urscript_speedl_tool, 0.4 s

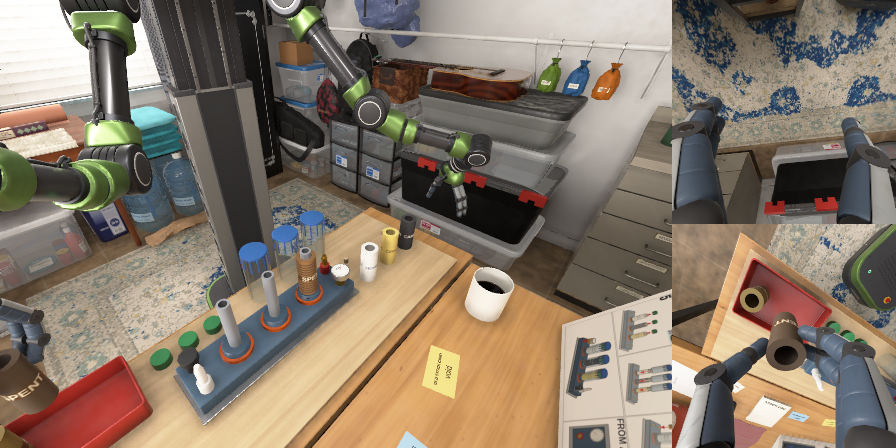R -396 352 192, 0 100 0, 13 0 99, 30, tips 0 -24 145, 12 23 146, -12 24 147. L 388 592 940, 0 100 0, -55 0 84, 126, tips 0 75 145, 12 -74 147, -12 -74 147. Base. Camera 1383, 0 59 81, 100 1 0

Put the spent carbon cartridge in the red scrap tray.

speedl(in_tool([0.004, -0.003, 0.002, 0.00, 0.00, 0.00]), a=5) # right
rq_move(223) # right
set_thumb([0.000, 0.000, 0.000]) # right
set_index([0.000, 0.000, 0.000]) # right
set_middle([0.000, 0.000, 0.000]) # right
speedl(in_tool([0.000, 0.000, 0.000, 0.00, 0.00, 0.00]), a=5) # left
rq_move(0) # left
set_thumb([0.000, 0.000, 0.000]) # left
set_index([0.000, 0.000, 0.000]) # left
set_middle([0.000, 0.000, 0.000]) # left
set_base([0.000, 0.000, 0.000])
